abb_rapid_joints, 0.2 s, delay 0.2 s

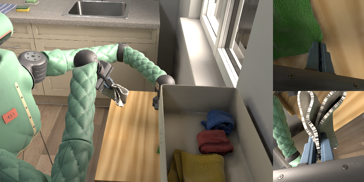R joints 92 21 -66 127 -97 78 129, 514 176 281, 21 57 -79, -28 -74 -61, 10. L joints 74 59 -71 111 82 -94 -63, 733 322 32, 6 -3 -100, -91 40 -7, 3. Torso joints 462. Camera 897 -750 933, -23 79 -56, 96 29 3
T_ROB_R: MoveAbsJ [92.5,20.6,-66.5,127.3,-96.8,78.5,129.0], vmax, fine, tool0;
T_ROB_R: g_MoveTo 9.6;
T_ROB_L: MoveAbsJ [74.4,58.8,-71.0,111.5,82.5,-94.5,-62.8], vmax, fine, tool0;
T_ROB_L: g_MoveTo 3.0;
Set_torso [461.6];

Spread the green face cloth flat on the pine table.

T_ROB_R: MoveAbsJ [92.7,20.4,-66.6,127.0,-96.4,79.0,128.8], vmax, fine, tool0;
T_ROB_R: g_MoveTo 0.0;
T_ROB_L: MoveAbsJ [74.4,58.8,-71.0,111.4,82.5,-94.6,-62.9], vmax, fine, tool0;
T_ROB_L: g_MoveTo 5.3;
